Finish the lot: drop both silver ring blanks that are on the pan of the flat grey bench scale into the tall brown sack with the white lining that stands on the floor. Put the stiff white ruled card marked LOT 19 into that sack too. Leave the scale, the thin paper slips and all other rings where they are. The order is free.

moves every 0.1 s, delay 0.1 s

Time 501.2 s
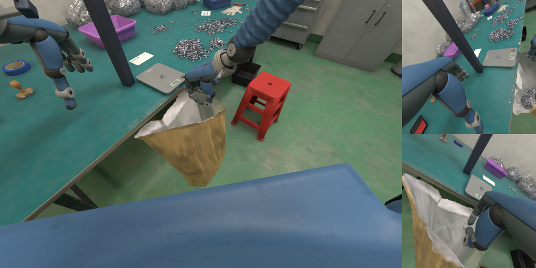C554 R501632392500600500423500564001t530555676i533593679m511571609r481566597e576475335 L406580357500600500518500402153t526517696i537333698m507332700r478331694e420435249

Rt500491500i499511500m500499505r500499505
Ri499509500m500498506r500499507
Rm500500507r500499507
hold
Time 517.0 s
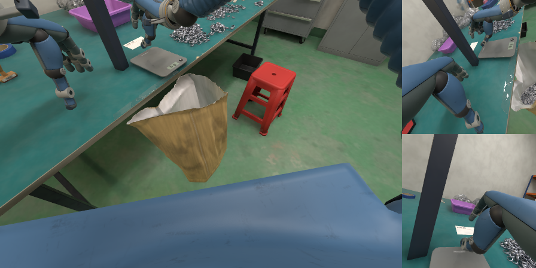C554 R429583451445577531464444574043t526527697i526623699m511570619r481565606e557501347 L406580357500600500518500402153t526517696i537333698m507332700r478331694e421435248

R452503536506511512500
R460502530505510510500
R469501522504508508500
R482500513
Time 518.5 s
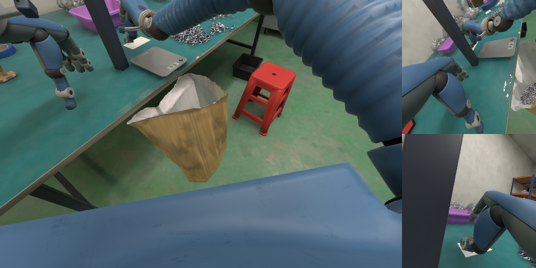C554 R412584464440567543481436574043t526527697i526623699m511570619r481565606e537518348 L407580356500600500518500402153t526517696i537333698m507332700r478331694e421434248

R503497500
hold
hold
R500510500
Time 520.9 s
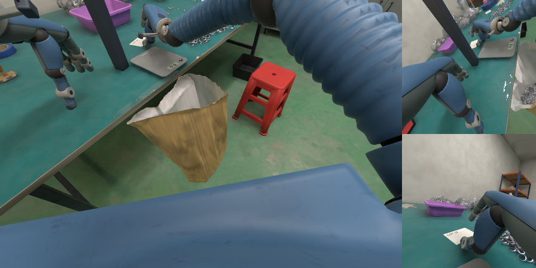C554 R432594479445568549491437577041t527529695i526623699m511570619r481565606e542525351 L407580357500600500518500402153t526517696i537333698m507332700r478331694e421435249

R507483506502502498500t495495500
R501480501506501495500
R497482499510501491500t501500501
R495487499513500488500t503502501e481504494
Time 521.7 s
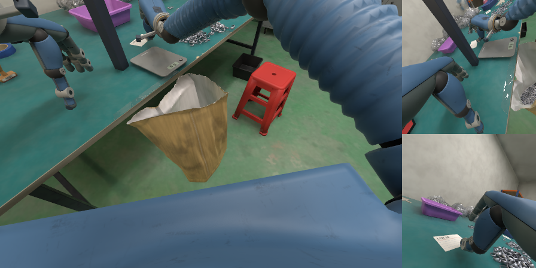C554 R431587482460565564478425562044t527526697i526623699m511570619r481565606e535521347 L407580356500600500518500402153t526517696i537333698m507332700r478331694e421434248

R496495499510501491500
hold
R500497499503500497500
hold
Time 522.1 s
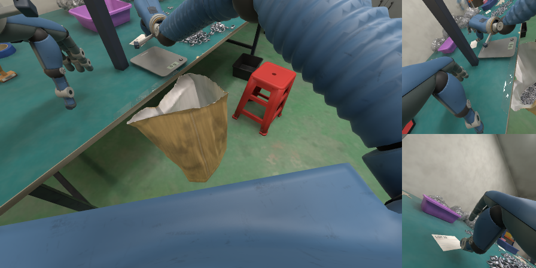C554 R430586482465562570472422556044t527526697i526623699m511570619r481565606e531521346 L407580356500600500518500402153t526517696i537333698m507332700r478331694e421434248

hold
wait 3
R501499499
hold
hold
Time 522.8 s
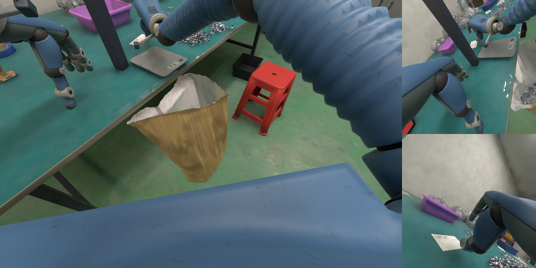C554 R430586482465562570472422556044t527526697i526623699m511570619r481565606e531521346 L407580356500600500518500402153t526517696i537333698m507332700r478331694e421434248

hold
hold
R499499495497499503500
R497500492494498506500
R495501489491498508500
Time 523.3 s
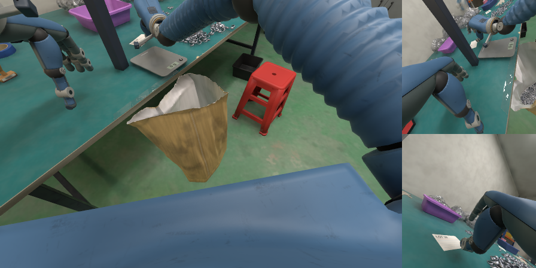C554 R429587481463563568473423558044t527526697i526623699m511570619r481565606e532521346 L407580356500600500518500402153t526517696i537333698m507332700r478331694e421434248

R495501489489498509500
R494501488488497509500
R493501487488497510500
R493501487488497510500
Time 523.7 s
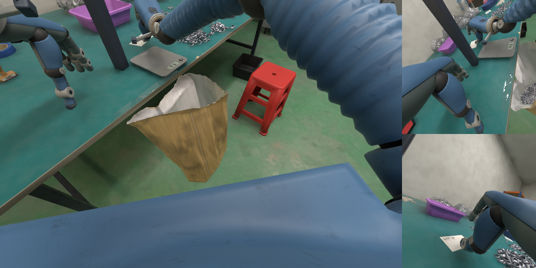C554 R427588477455567558479428567044t527526697i526623699m511570619r481565606e535520347 L407580356500600500518500402153t526517696i537333698m507332700r478331694e421434248

R493502488488497510500
R494505489489497509500
R495509490490497508500
R497513493
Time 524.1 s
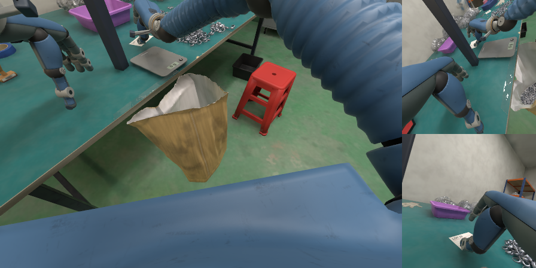C554 R423590473446569548485436575044t527526697i526623699m511570619r481565606e538520348 L407580356500600500518500402153t526517696i537333698m507332700r478331694e421434248

R499515496
R501511501499499502500
R503505505500500501500t498500500
R505504508
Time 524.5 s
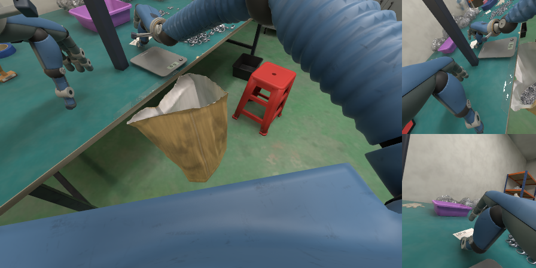C554 R423594473444569545486438577040t528530696i526623699m511570619r481565606e539524350 L407580357500600500518500402153t526517696i537333698m507332700r478331694e421434248

R505503509t497497500
R507502510501501500500
R510501511501502500500t496494500
R512501513502503500500t495493500
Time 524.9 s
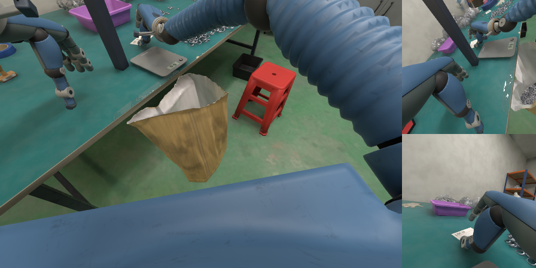C554 R425594477444569545486439578039t529531696i526623699m511570619r481565606e539527350 L407580357500600500518500402153t526517696i537333698m507332700r478331694e421435248

R514501516502504500500t495492500
R515501518502504500500
R514499518502503500500
R510491513502502500500t495494500
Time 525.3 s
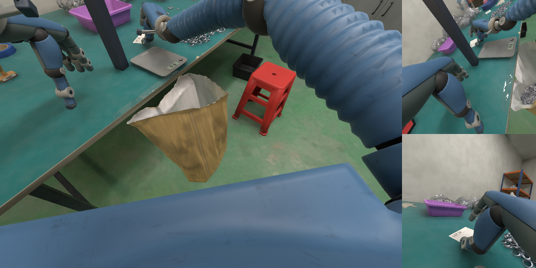C554 R429594483445569548490438578041t528529696i526623699m511570619r481565606e539530350 L407580357500600500518500402153t526517696i537333698m507332700r478331694e421434248

R505483507503502499500t495495500
R500480501507501495500
R497482498510501491500t500501501
R496488498512501488500t502502501
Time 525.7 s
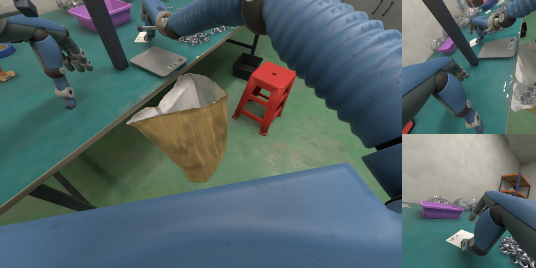C554 R430589485448568552488434574046t524524696i526623699m511570619r481565606e537527349 L407580356500600500518500402153t526517696i537333698m507332700r478331694e421434248

R495493499513501486500t503502501
R494494499514501486500
R495494499514501486500
R496494498512501488500
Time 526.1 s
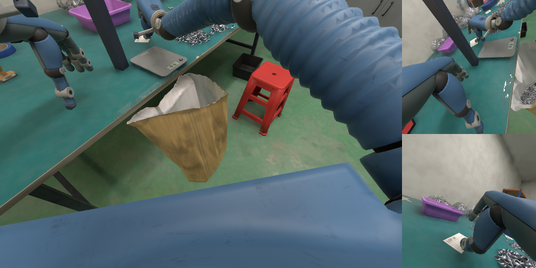C554 R428587485460566563477426563044t527526697i526623699m511570619r481565606e530526346 L407580356500600500518500402153t526517696i537333698m507332700r478331694e421434248

R498495498509501491500
R499497498505500494500
hold
R501498499501500499500
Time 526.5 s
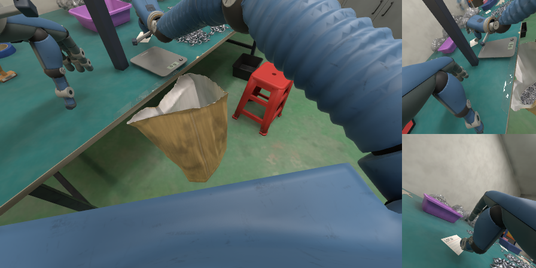C554 R427586486466564568470424557044t527526697i526623699m511570619r481565606e527526345 L407580356500600500518500402153t526517696i537333698m507332700r478331694e421434248

hold
hold
hold
R501507500502499501500
R500515501503498502500
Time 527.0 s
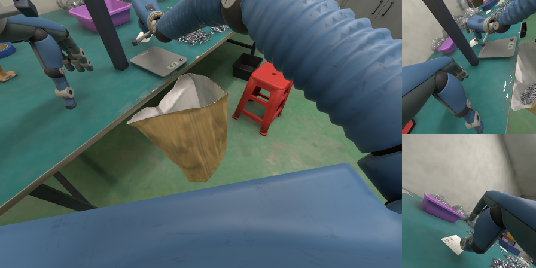C554 R427587486465564569471423557044t527526697i526623699m511570619r481565606e527527345 L407580356500600500518500402153t526517696i537333698m507332700r478331694e421434248

R501520500
R503516497501498501500
R508508489498497499500
R514504481495496497500t498500500
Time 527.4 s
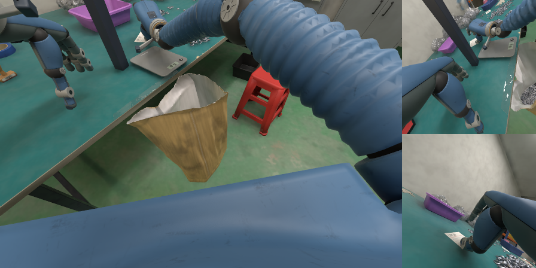C554 R428592486463562569470422555040t527530696i526623699m511570619r481565606e528531346 L407580356500600500518500402153t526517696i537333698m507332700r478331694e421434248

R518501476493495496500t498498500e525470506
R518498476492495496500t498496500e526470506
R512489483493496498500t499494500e519477503
R504481490494497500500t500492500e509485501
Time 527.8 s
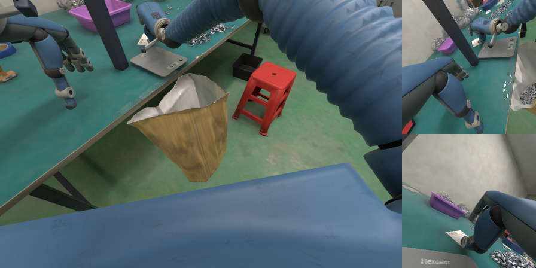C554 R433593478463568563465427558041t525529696i526623699m511570619r481565606e536519347 L407580357500600500518500402153t526517696i537333698m507332700r478331694e420435248

R494481497493499504500t501494500
R486485499491500508500t502499501
R481492500489502512500t501502501
R479496501489503514500
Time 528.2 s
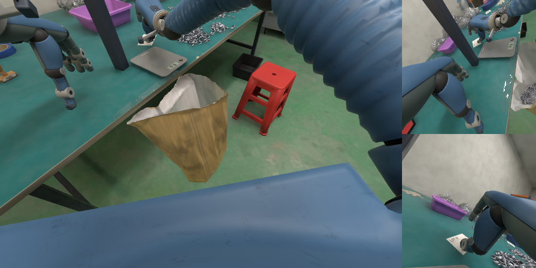C554 R429588478458571556470430565045t526525697i526623699m511570619r481565606e536517347 L407580357500600500518500402153t526517696i537333698m507332700r478331694e421435248

R478497500489503515500
R479498500490503514500
R482497500491502513500
R486498499493502510500
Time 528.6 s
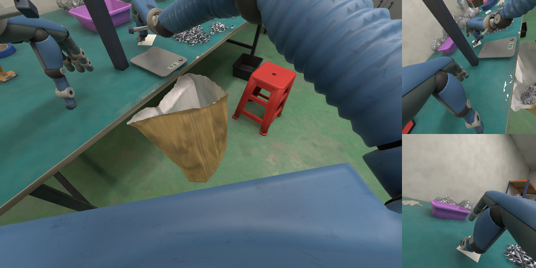C554 R421588478448571548482436575043t526527697i526623699m511570619r481565606e532524347 L407580356500600500518500402153t526517696i537333698m507332700r478331694e421434248

R492498499496501507500
hold
hold
hold
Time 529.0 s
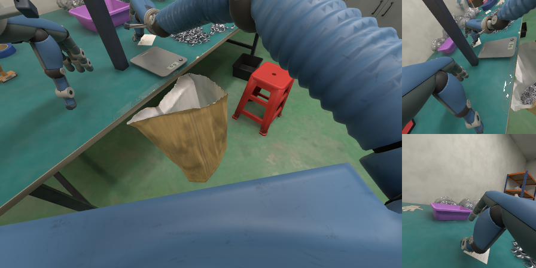C554 R418588478444569546487438577043t526527697i526623699m511570619r481565606e531526347 L407580356500600500518500402153t526517696i537333698m507332700r478331694e421434248

R501504500502502502500
R501511502504504504500
R501517502
R501518501502503503500
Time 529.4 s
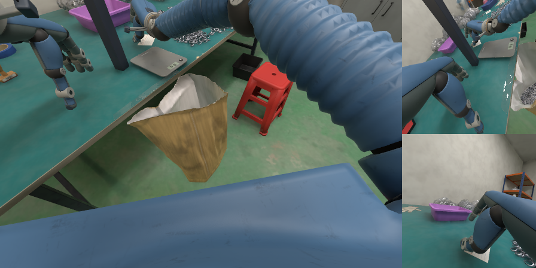C554 R418591479444567549491436576043t526527697i526623699m511570619r481565606e530530347 L407580356500600500518500402153t526517696i537333698m507332700r478331694e421434248

R503512500500501501500
R504506499499500500500t499501500
R505503499498499499500t498498500
R506503499t497497499
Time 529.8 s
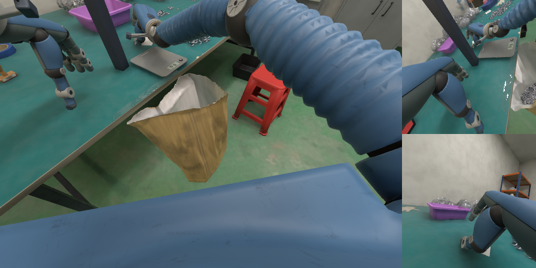C554 R418594479444566549492436576039t529531697i526623699m511570619r481565606e530533347 L407580357500600500518500402153t526517696i537333698m507332700r478331694e421434248

R507502499499499499500t496495499
R507501499499498499500t496493500
R507500499499498499500
R507501498498497499500t496492501
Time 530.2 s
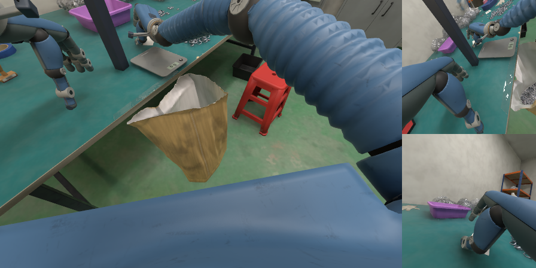C554 R420594480443567547490437577039t528531696i526623699m511570619r481565606e532532348 L407580357500600500518500402153t526517696i537333698m507332700r478331694e421435248

R508502497498496499500t496492501
R509502496498494498500t496492500
R515503496498493498500
R522503496498491498500
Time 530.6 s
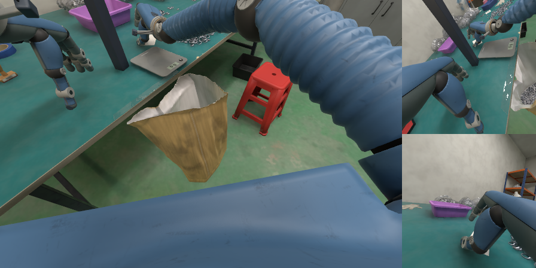C554 R422594479442569543485439578039t528531695i526623699m511570619r481565606e537531350 L407580357500600500518500402153t526517696i537333698m507332700r478331694e421435248

R526503496498491499500
R527502497498490499500
R519502497
hold
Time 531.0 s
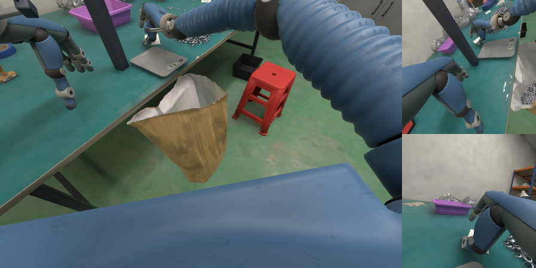C554 R430595479440571536477441578039t528531695i526623699m511570619r481565606e549533353 L407580357500600500518500402153t526517696i537333698m507332700r478331694e420435248

R504502496t495492500
hold
hold
R506502497500498500500t495492501
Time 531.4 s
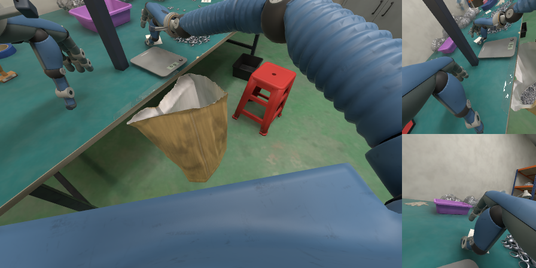C554 R431595479439571535477441578039t528531695i526623699m511570619r481565606e551535354 L407580357500600500518500402153t526517696i537333698m507332700r478331694e420435248

R513502498
R520502499500497500500
R523502500500496500500
R523502501500496500500t495492501
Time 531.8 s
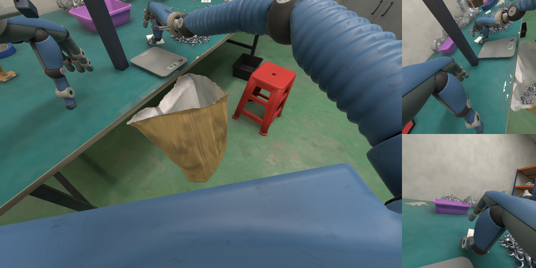C554 R435595479438571534475442577039t528531695i526623699m511570619r481565606e557537355 L407580357500600500518500402153t526517696i537333698m507332700r478331694e420435248

R525502503500496499500
R525502504500496500500
R523502504500496500500
R518503502
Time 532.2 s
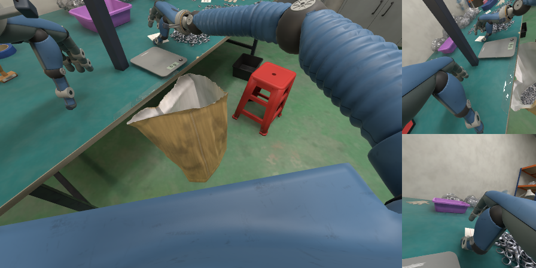C554 R442595481438572530471443577040t527530695i526623699m511570619r481565606e565545356 L406580357500600500518500402153t526517696i537333698m507332700r478331694e420435248

hold
hold
hold
hold
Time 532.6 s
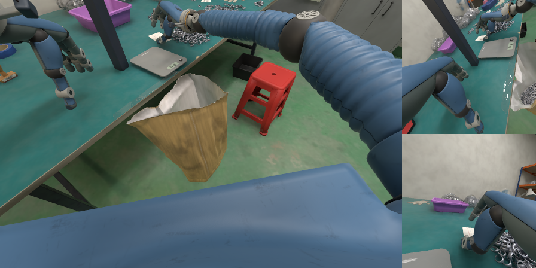C554 R445595482437572530471443576040t527530695i526623699m511570619r481565606e567548356 L406580357500600500518500402153t526517696i537333698m507332700r478331694e420435248

R499492496502500499500
R497484497504501498500
R497482501508503496500
R497485505511505493500t498497500
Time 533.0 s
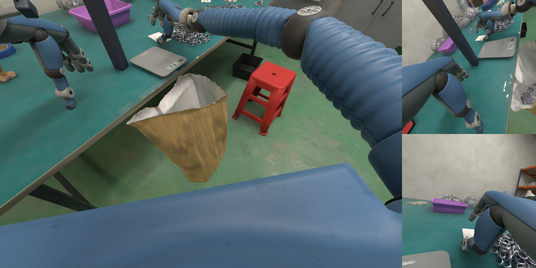C554 R444592482438571533471440575047t523524696i526623699m511570619r481565606e567543356 L406580356500600500518500402153t526517696i537333698m507332700r478331694e420434248

R498490510514507491500t502502501
R500492513515508490500t504503501
R501494515515509490500
R502494516515509490500t502502500
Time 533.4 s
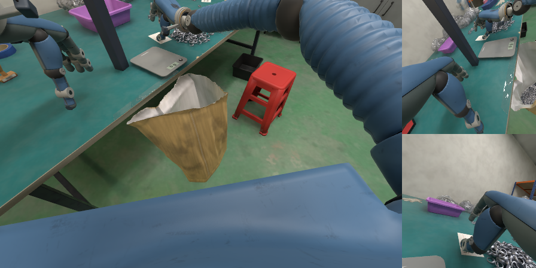C554 R444590488448570549471431566044t526526697i526623699m511570619r481565606e557532355 L406580356500600500518500402153t526517696i537333698m507332700r478331694e421434248

R501494516515509490500
R500495515514509490500
R500502511511507492500
R499510506507505494500
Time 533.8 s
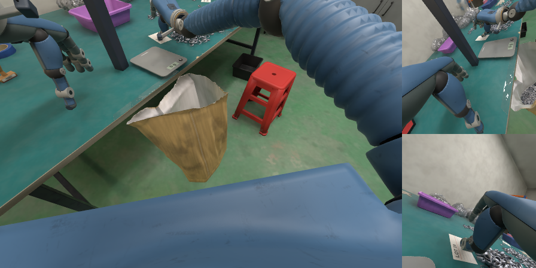C554 R445589494459565564469424558043t527527697i526623699m511570619r481565606e546531352 L407580356500600500518500402153t526517696i537333698m507332700r478331694e421434248

R500513502504503497500
R498512498
R496506491500500499500t498501500
R493505484499497499500t498499500
